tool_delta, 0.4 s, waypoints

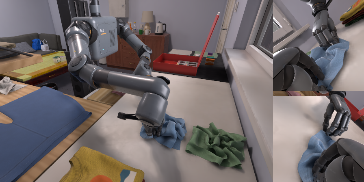R 54 422 436, 1 100 3, 29 -3 96, 0, tips 17 45 120, 24 57 124, 6 57 123, -13 53 121. L 83 419 610, 13 91 -39, -34 42 84, 11, tips 18 -36 123, 25 -63 125, 6 -63 125, -14 -63 121. Base. Camera 1199, 0 47 88, 100 0 0

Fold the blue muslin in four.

R500499504500501500500t505526486i498482492m500490496r500500500 L492518500499499500523t496523503i500499500m500500500r500500500 B500500500
